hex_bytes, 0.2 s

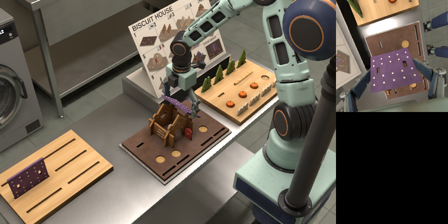R 46 1076 1126, 0 100 -1, 69 0 -72, 129. Base. Camera 1196, 0 70 71, 100 0 0

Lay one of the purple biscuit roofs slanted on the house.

7E5805822800800800165800800800
